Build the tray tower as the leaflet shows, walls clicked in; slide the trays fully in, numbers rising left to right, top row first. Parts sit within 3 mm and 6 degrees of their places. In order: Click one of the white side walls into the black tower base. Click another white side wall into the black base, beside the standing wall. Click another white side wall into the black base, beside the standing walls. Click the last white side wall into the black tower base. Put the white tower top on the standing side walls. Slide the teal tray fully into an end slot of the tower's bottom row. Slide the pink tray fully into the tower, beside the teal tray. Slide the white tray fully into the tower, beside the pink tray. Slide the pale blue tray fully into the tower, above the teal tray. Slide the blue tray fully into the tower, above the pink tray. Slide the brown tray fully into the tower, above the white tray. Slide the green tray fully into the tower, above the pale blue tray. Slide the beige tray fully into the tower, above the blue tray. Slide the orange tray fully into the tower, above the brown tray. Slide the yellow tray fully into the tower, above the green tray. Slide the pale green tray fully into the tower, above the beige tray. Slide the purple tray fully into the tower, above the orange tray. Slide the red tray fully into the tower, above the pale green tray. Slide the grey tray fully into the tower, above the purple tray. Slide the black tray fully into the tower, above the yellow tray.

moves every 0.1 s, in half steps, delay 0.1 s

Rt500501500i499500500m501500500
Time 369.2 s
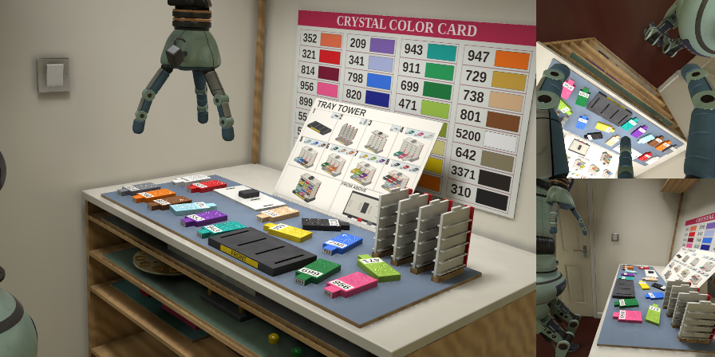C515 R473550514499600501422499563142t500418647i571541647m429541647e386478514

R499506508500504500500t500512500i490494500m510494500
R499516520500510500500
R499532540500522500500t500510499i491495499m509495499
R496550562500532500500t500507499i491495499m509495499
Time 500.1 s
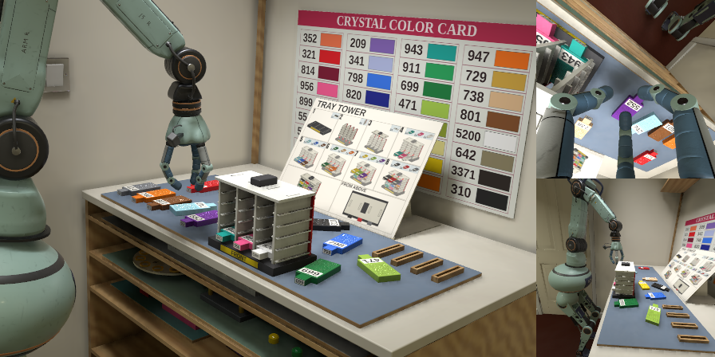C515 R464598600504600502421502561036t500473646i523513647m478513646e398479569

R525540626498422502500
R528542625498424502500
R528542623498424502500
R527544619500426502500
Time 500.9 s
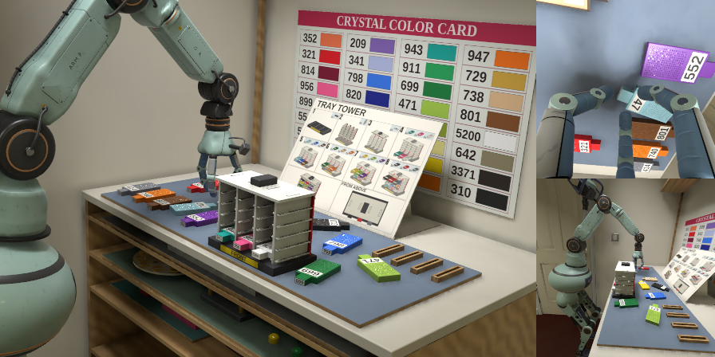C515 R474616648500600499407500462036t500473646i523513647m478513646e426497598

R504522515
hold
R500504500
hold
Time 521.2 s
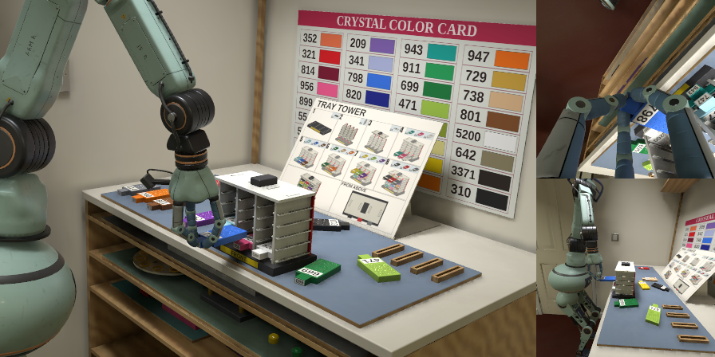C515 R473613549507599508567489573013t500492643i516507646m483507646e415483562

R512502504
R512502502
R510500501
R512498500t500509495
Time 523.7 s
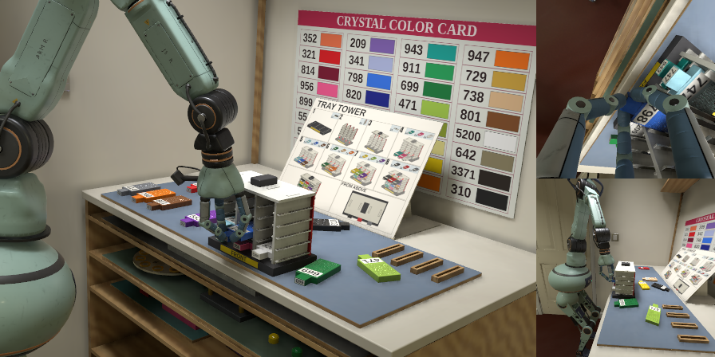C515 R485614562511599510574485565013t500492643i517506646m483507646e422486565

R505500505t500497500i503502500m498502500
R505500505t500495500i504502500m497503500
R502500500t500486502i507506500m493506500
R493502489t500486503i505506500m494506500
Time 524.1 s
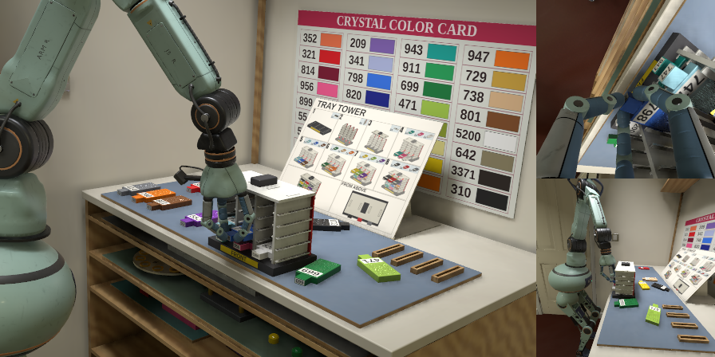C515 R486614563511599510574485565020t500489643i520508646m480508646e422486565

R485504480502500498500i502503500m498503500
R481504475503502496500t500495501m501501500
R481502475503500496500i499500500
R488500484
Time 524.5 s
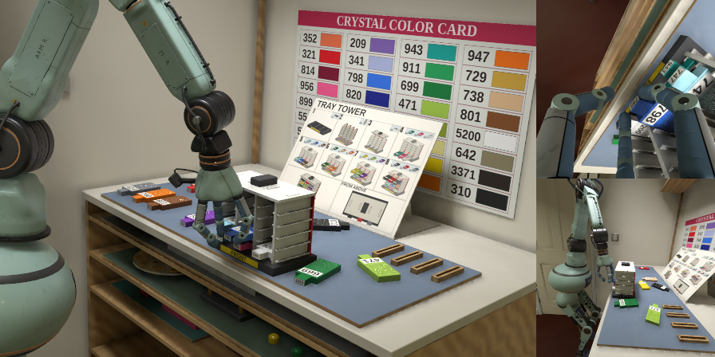C515 R484614560512599511574483565037t500475646i524513647m476513647e421485564

hold
hold
hold
R509500491
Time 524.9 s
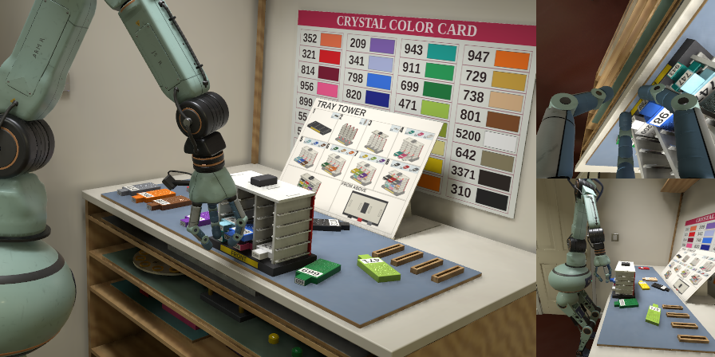C515 R482614558513598512574482565037t500474646i523513647m477513646e420485563

R518502484502500498500
R523502491
R524500505
R522500515
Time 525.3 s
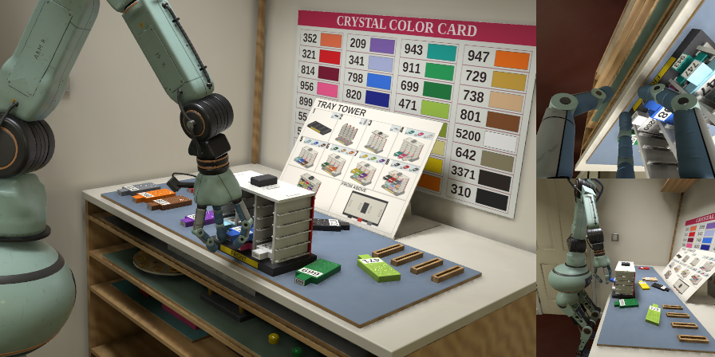C515 R486615556514598513574481565037t500474646i523513647m477513646e423486562

R520500519
R516500514
R509500509
hold
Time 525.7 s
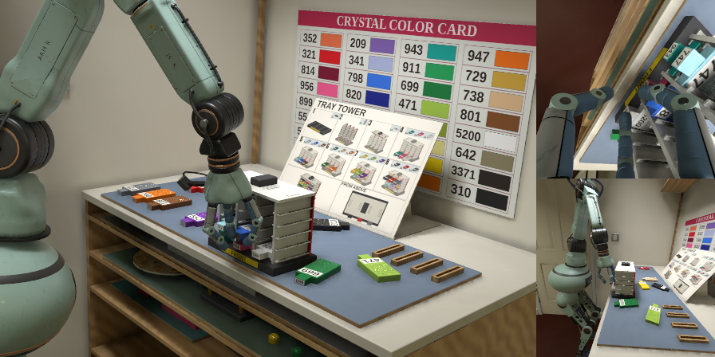C515 R490615559514598513574481565037t500474646i523513647m477513646e425487563

hold
R502500500
Ri500502500
hold
Ri500503500
R496500499i500504501
R490498499
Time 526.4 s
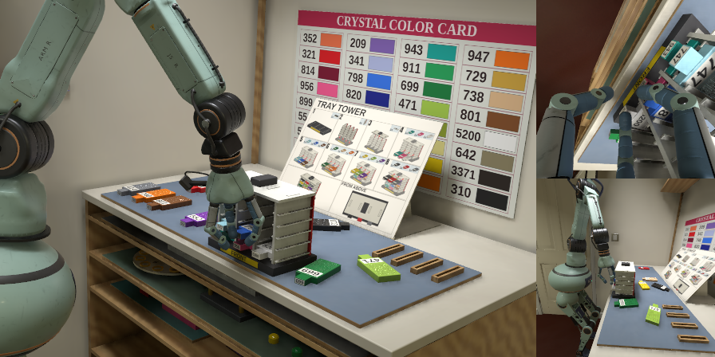C515 R490614560514598513574481565036t500474646i523511646m477513646e425487563

R473496506
R453496522498502502500i501500500
R437498546496506503500i500499500
R424500573495510507500
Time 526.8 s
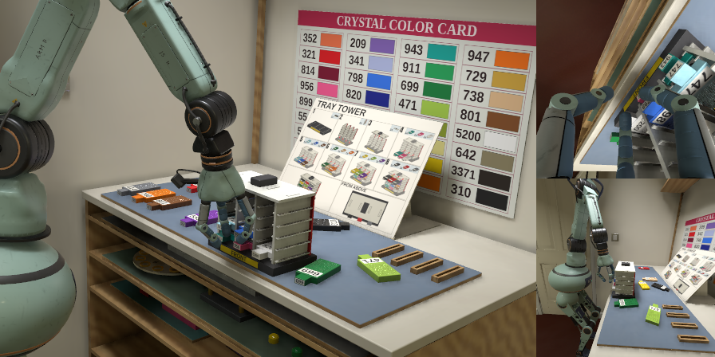C515 R485614561513598512574482565037t500474646i523515647m477513646e421485564

R419502592497522510500i500499500
R421502606498536512500
R430502614500544512500
R436502617501546510500
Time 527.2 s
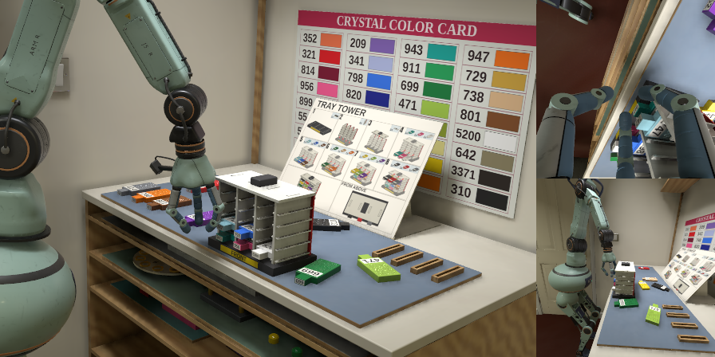C515 R468614580509599507585489552037t500474646i523514647m477513646e410482570

R436502619499532510500
R435502621499510508500
R436502619497488506500
R436502619497470504500
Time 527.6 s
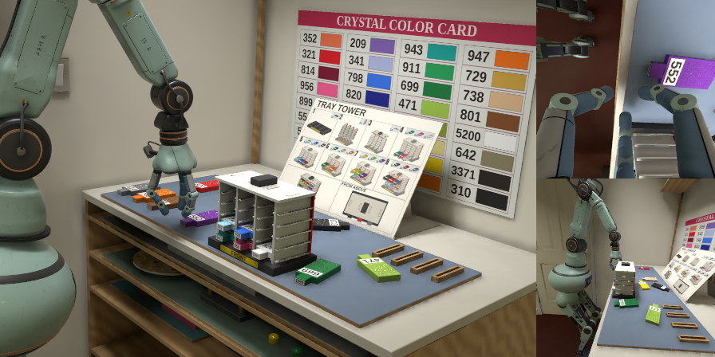C515 R454614606505600503595495532037t500474646i523514647m477513646e407482575

R436504617499462504500
R438504615499462506500
R446508600499466506500
R459516577499474504500
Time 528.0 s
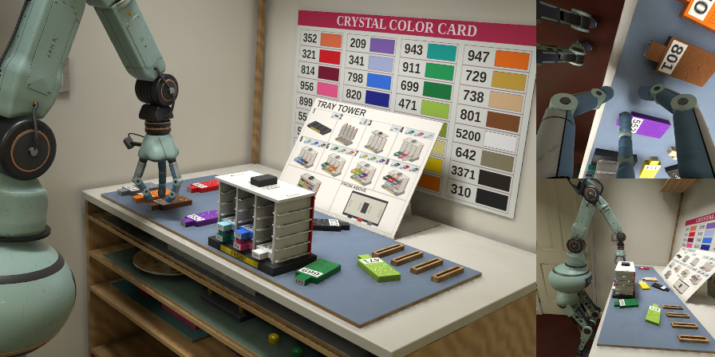C515 R440615631502600500584498554037t500474646i523514647m477513646e408485585

R473520549502482502500
R489518523
R497512508
R500506502500498502500
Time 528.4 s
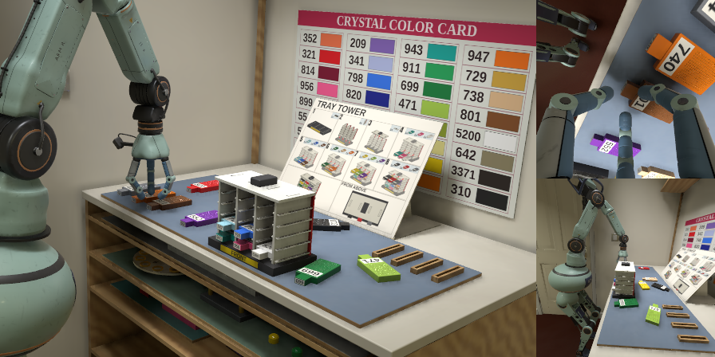C515 R434619642501600500576499565037t500474646i523514647m477513646e409488593

hold
R500500500500500500500
R500500500
hold
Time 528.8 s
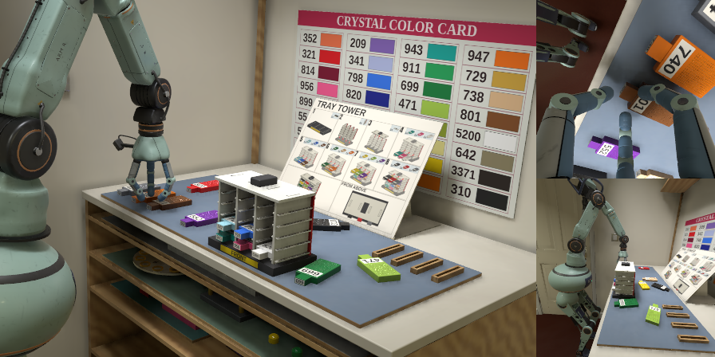C515 R434619643500600500575500566037t500474646i523514647m477513646e409488594

R500504500
R498512498
R497520496500498500500
R497528496
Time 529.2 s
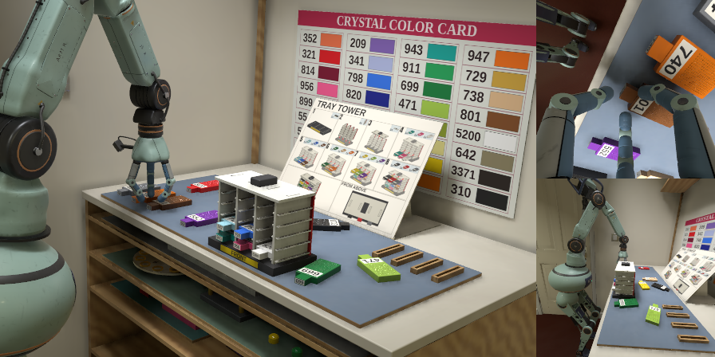C515 R434621642500600500576500566037t500474646i523514647m477513646e410489595

R499528496500498500500
R500520498
R500510500
hold
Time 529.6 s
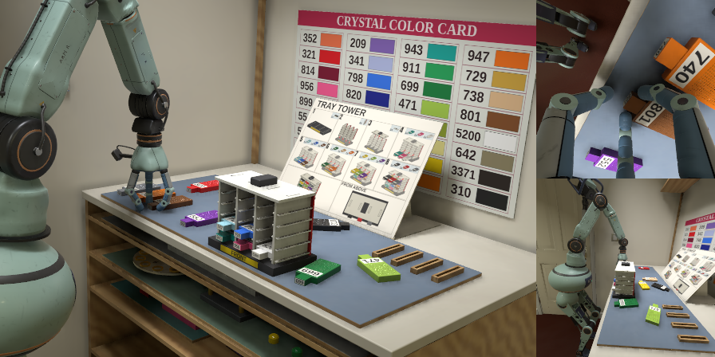C515 R433626642500600500575500567037t500474646i523513647m477513646e412491598

hold
R502504502t500511500i490494500m510494500
R505502505
R505502505t500511500i489494500m511494500
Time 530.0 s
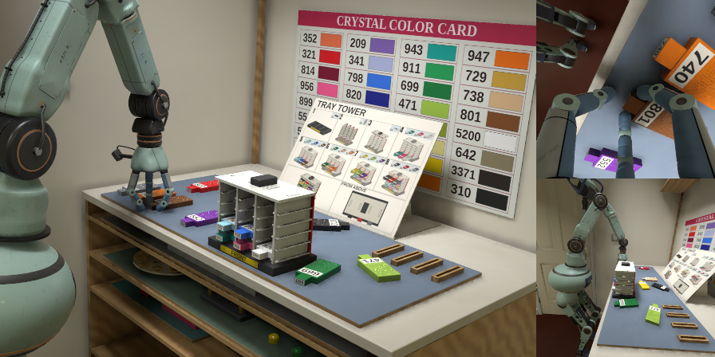C515 R434626642500600500575500567029t500480646i522511647m479511647e412491598

R504504501t500503498i491497496m506498497
Rt500508495i482493490m515493491
Rt500514491i473488483m523489484
Rt500514491i472488482m525488483
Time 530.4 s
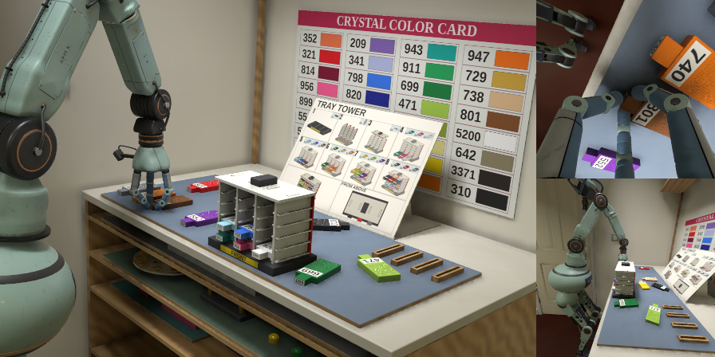C515 R434626643500600500575500567016t500489643i518506646m484506646e412491598

Rt500511493m525490484
R500500500t500510494i473490484
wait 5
R500492500
R500484498
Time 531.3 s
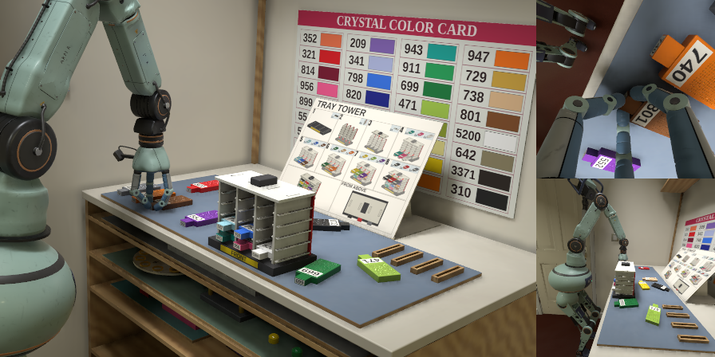C515 R434626643500600500575500567014t500491642i518505645m484505645e412491598

R502474488500498500500
R506464473500496500500
R513456445500492500500
R521454418500486498500i472491483m526491484
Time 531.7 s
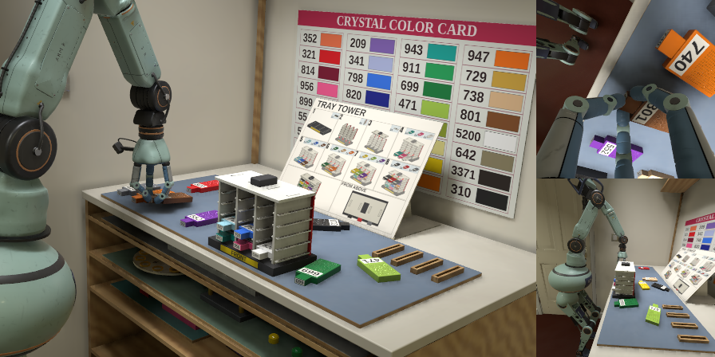C515 R435619638500600500573500568014t500491642i518505645m484505645e410488593

R526454395501484496500
R530456381501482496500
R533464375500480498500
R535472372500478498500
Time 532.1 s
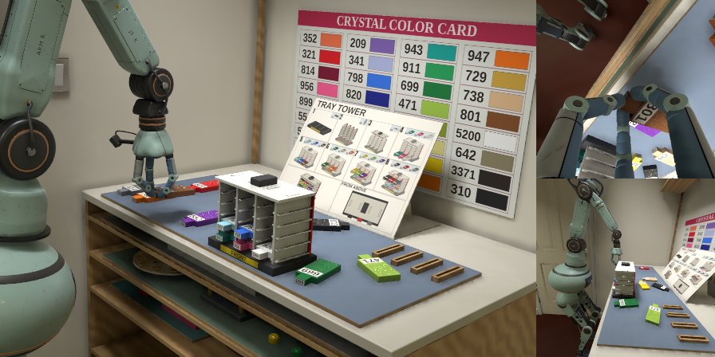C515 R441609615502600503564497577014t500491642i518505645m484505645e402481575

R539482372499478496500
R543492373499478496500
R546498371499476496500
R548502371497476496500
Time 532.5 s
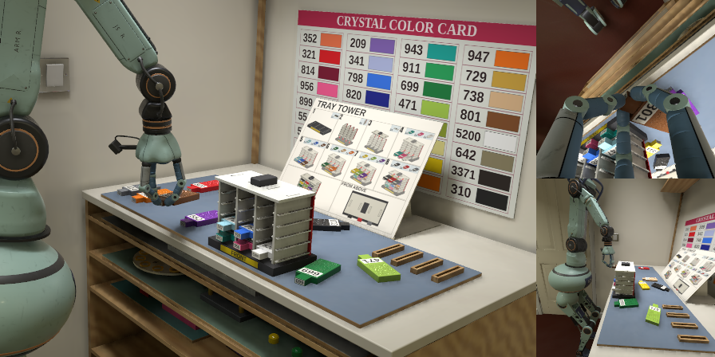C515 R449606587503600505550494587013t500491642i518505645m484505645e392478566

R548504371497478496500
R551504372497482496500
R561504379499498496500
R571504390500514498500
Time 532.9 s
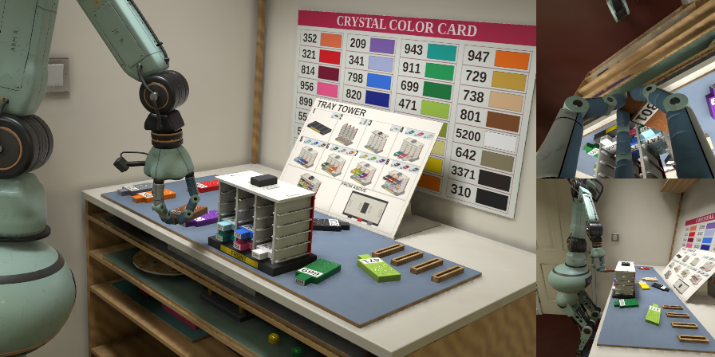C515 R460607560505600507537492593013t500491642i518505645m484505645e398479567

R583504406502534498500t500509495i471492483m526492484
R585508425504546501500
R572516447502542500500
R553522467502532500500
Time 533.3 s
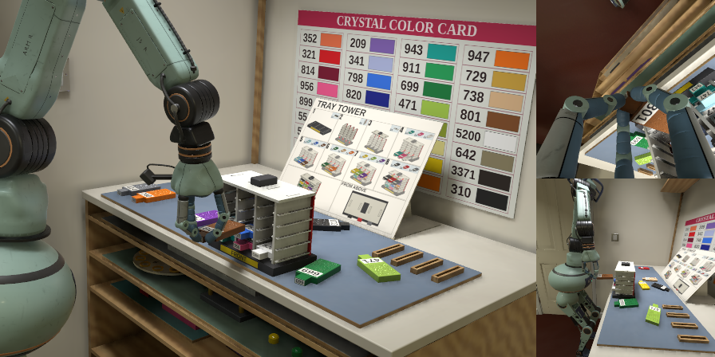C515 R477608542507599509559489580013t500491642i517506645m484505645e414483561

R530520486500518498500
R513516496
R502508500
Rt500508496m527493484
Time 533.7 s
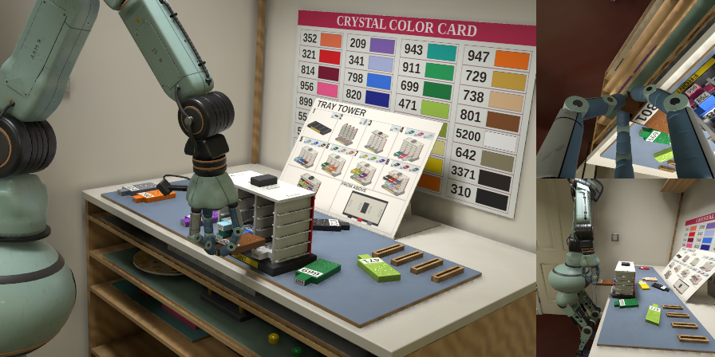C515 R482612539508599508568489573013t500491642i517506645m484505645e423486558

hold
hold
R502502502
R506504503502500498500
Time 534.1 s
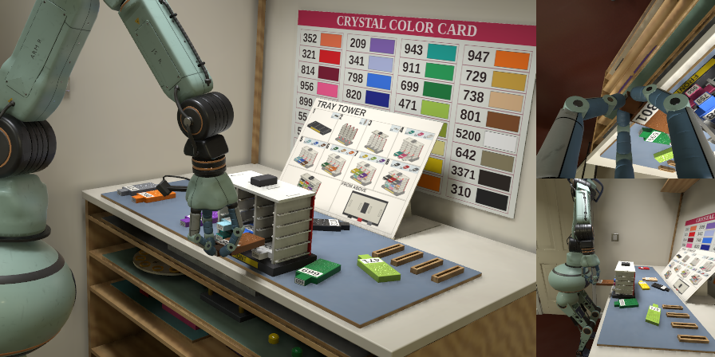C515 R482612539508599508568489573013t500491642i518506646m484505645e423486558

R510504503
R510504503
R512502504
R512500502
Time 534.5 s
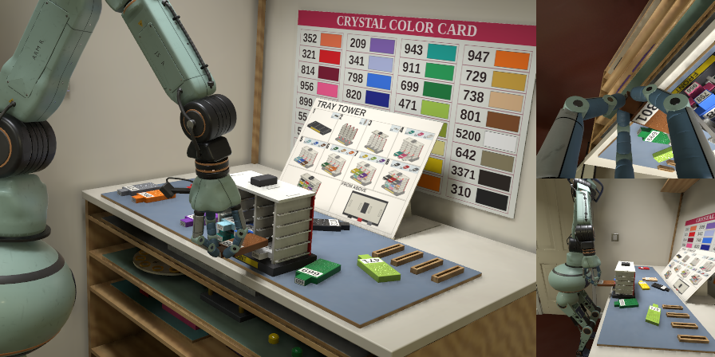C515 R484613539509599509568488573013t500491642i518506646m484505645e424486557

R512500500m528493483
R510500499
R510500501
R505500507
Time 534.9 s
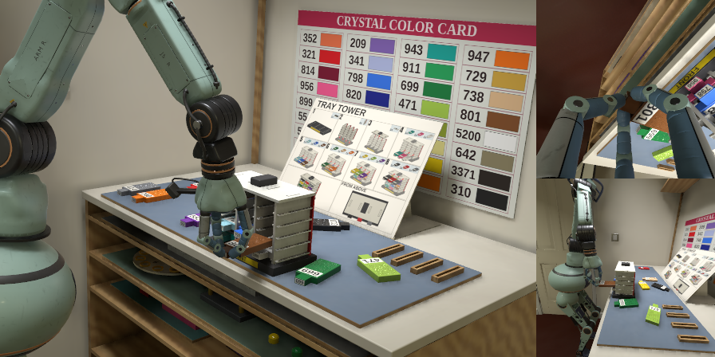C515 R487613540509599509568487573013t500491642i518506646m484506645e426487557

R501500510500502500500
hold
Rt500507496i471493482
hold
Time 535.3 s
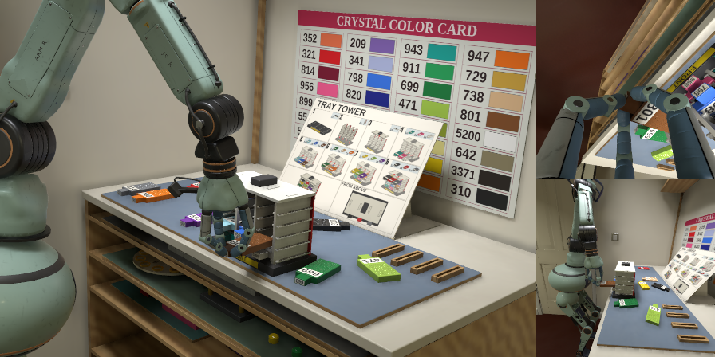C515 R487613541509599509568488572013t500491642i518506645m484506645e426487558

Rm527493484
R500498502
R501500506500504500500
R504500513502508500500i470493482m527493483
R510500519502510500500
R514502528502510500500t500507497
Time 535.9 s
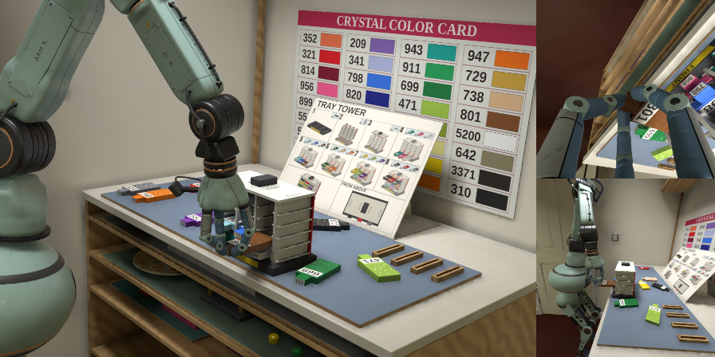C515 R487613542509599509570487570013t500491642i518506645m484506645e426487558

R522502533502508498500m528492483
R530502534502506498500
R527502528502502498500
R520502519502500498500
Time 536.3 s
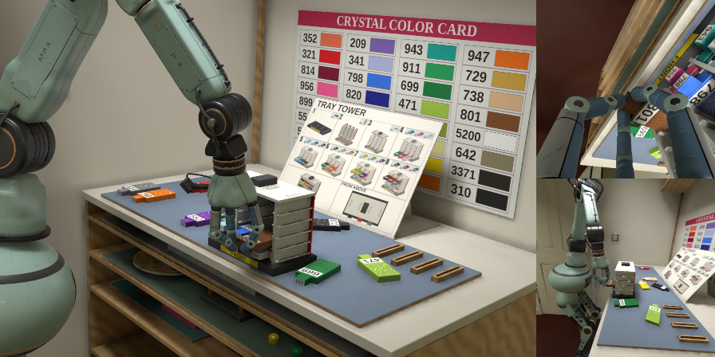C515 R492614549510599510575486565013t500491642i517506646m484506645e428488560

R511500510
hold
R500500500500500498500
Rm528493483
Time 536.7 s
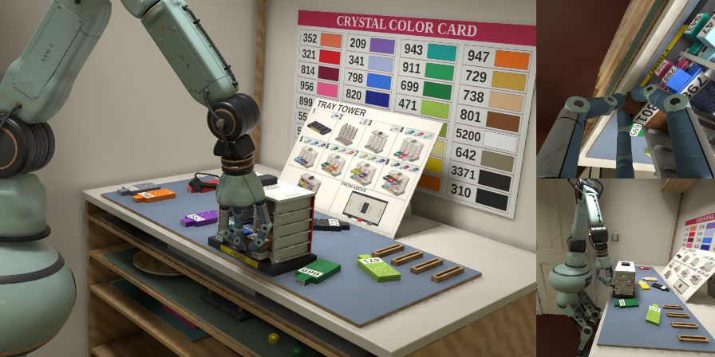C515 R495614552510599510575485565013t500491642i517506646m484506645e429489561

hold
Rt500505497i476491486m522491487
R504500503t500502499i490498496m509498496
R505500505t500499500i501501500m499500500
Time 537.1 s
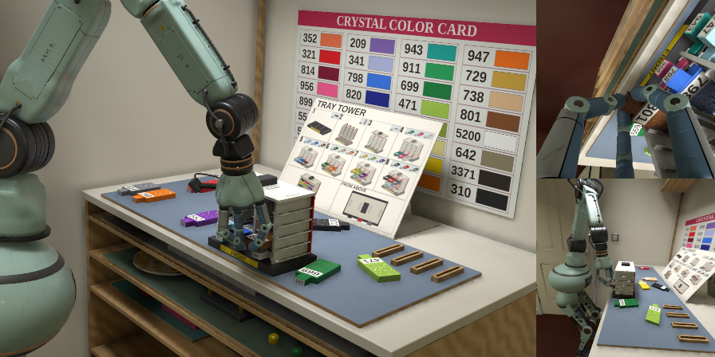C515 R495614552511599510574485565014t500491642i518506646m484505645e429489561

R505500505t500497500i502502500m498502500
R505498505t500495500i504502500m497503500
Rt500487502i505505500m494506500
R502500502t500488503i505506500m494506500
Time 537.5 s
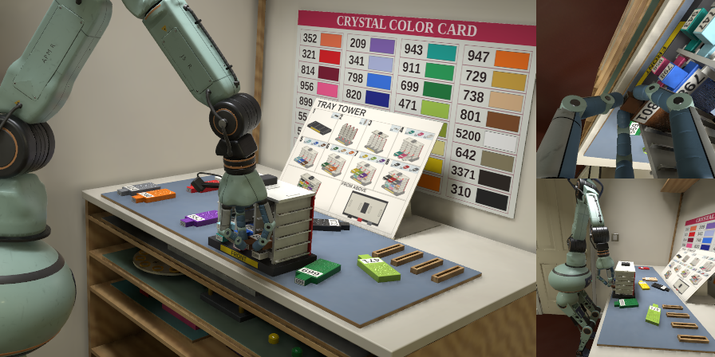C515 R496614553511599510574485565022t500487643i521508646m481508646e430489561

R493504493t500490503i501504501m497504501
R483506480502500498500
R479504473t500497501
R481500473503500496500
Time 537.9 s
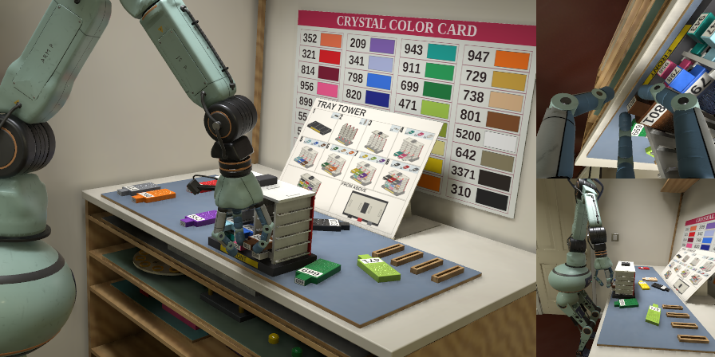C515 R494615550512599511574484565037t500475646i524513647m476513646e429489560

R488500484
hold
hold
R500500500
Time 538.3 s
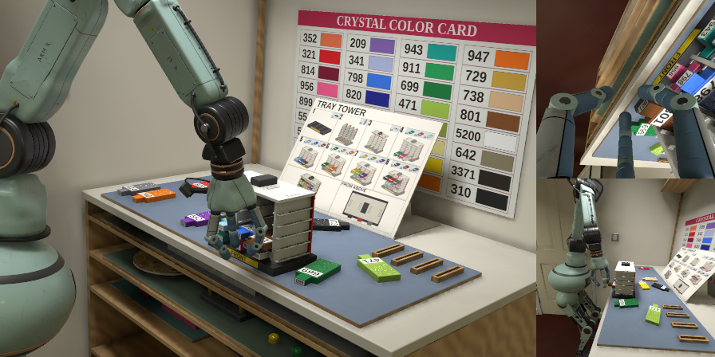C515 R492615547513598512574482565037t500474646i523513647m477513647e428488559

R500500498
R507500491
R518500484502500498500
R523500491
R526500505
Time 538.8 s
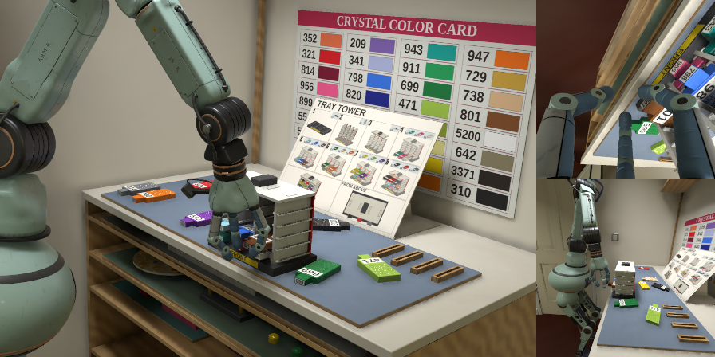C515 R494614545514598513574481564037t500474646i523513647m477513647e429489558

R522500515
R520500519i500501500
R516500514
R511500508
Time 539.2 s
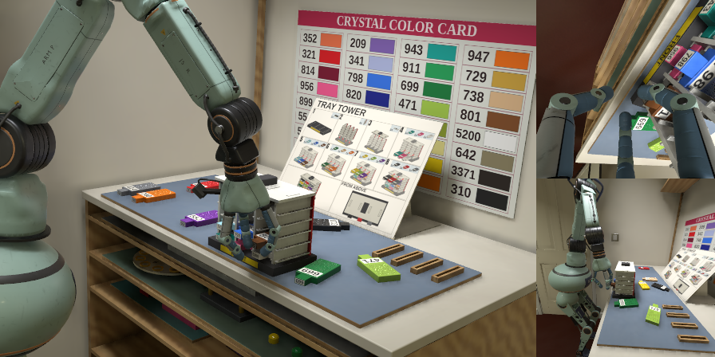C515 R499615548514598513574481564037t500474646i523513647m477513647e432490558

hold
R502500502i500501500
hold
Ri500502500
Ri500503500
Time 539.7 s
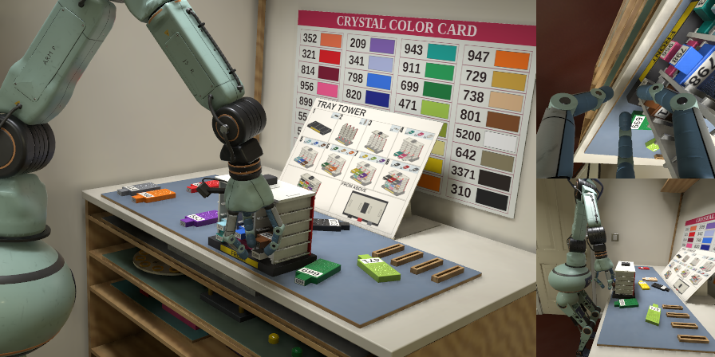C515 R500614549514598513574481565036t500474646i523511646m477513647e432491558

R499498494
R498498486498498500500
R504496468496496501500
R519496450496494503500
R544502439493494507500i500499500
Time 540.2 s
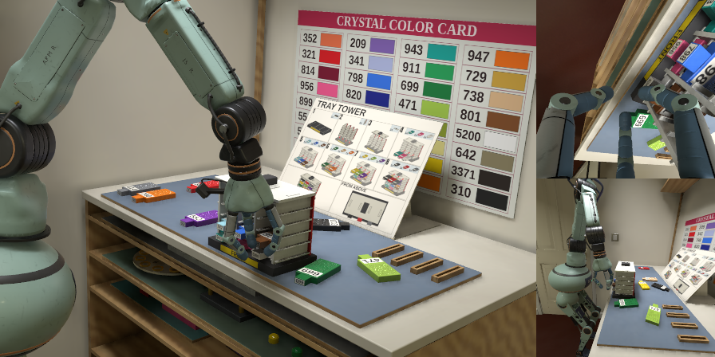C515 R500614545514598512573482566037t500474646i523514646m477513647e432491557

R566508442490498511500
R573512469488510513500
R566514501488520513500
R545516524491522509500
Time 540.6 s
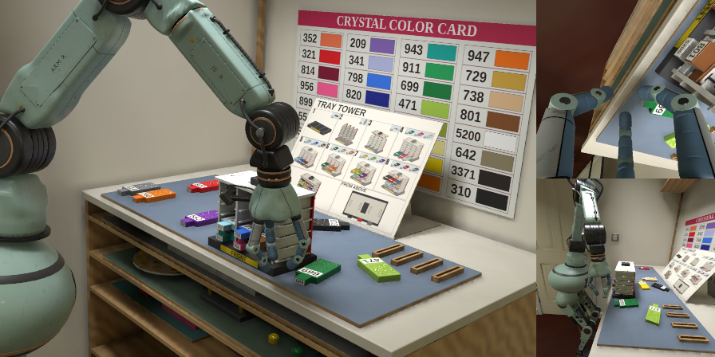C515 R512615534506600506574492566037t500474646i523513646m477513647e443499553

R524516533493520507500
R509516523496512503500
R502514512
R499510504500502500500
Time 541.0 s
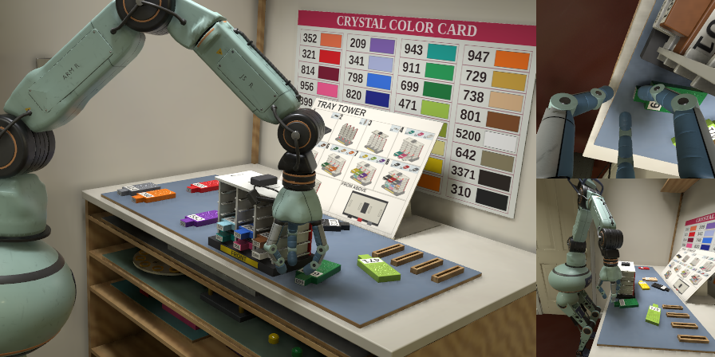C515 R519619539500600500583500556037t500474646i523513646m477513647e450505555

hold
hold
hold
R500508502
R502518502
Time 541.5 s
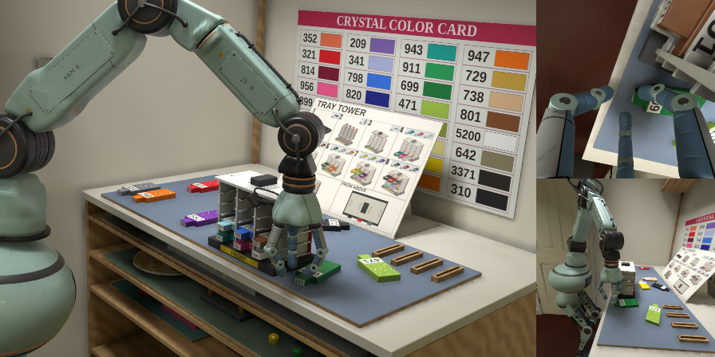C515 R519620540500600500583500555037t500474646i523513646m477513647e451505555

R504524501
R504524499
R511516493
R518504488
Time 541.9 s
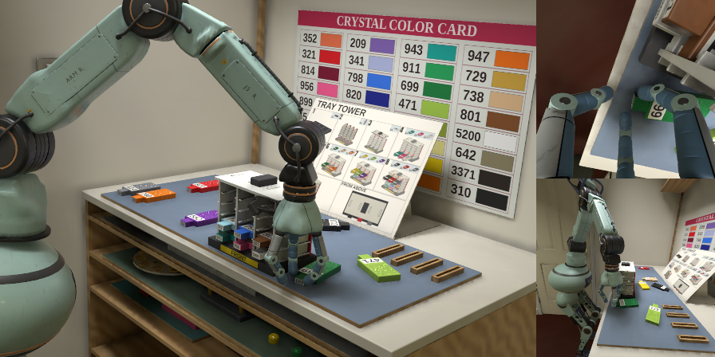C515 R519625540500600500583500555037t500474646i523513646m477513647e453507555

R516488488
R509478491
R506474497
R502476500
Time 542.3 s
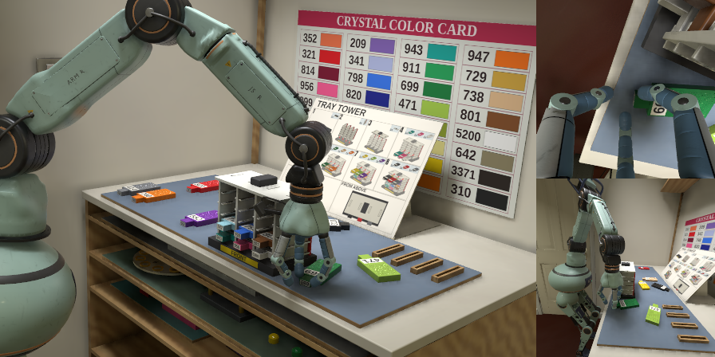C515 R523623537500600500583500555037t500474646i523513646m477513647e454509554

R500486500
hold
hold
R502500502500488500500
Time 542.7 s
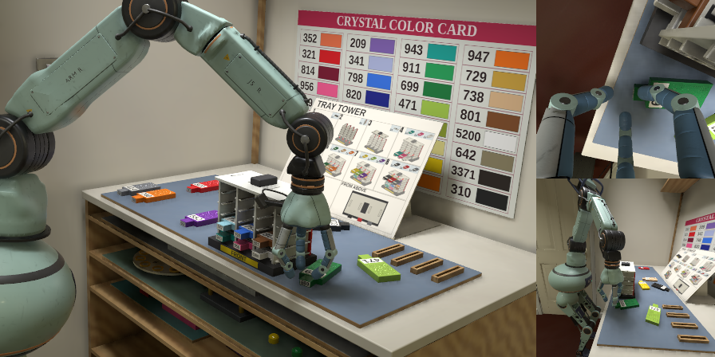C515 R523620537500600500583500555037t500474646i523513646m477513647e453507554

R503500504500474500500
R507500507500458500500
R509498509500446500500
R507498509500452500500
